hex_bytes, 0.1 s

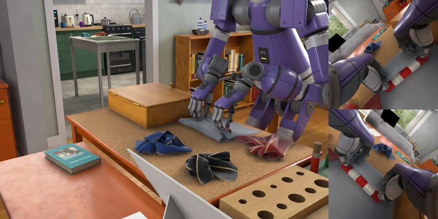R 152 422 1255, 0 100 0, -74 0 -67, 20, tips 15 29 125, 21 65 126, 4 64 125, -13 65 121. L 218 421 1147, 1 100 0, 93 0 38, 20, tips 15 -30 124, 21 -64 125, 4 -64 125, -13 -65 122. Base. Camera 1239, 0 30 95, 100 1 0

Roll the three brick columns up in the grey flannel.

800800800800800800CAA8008008008008008008008008008008008007FA803801800800800CAF800800800800800800800800800800800800800800800
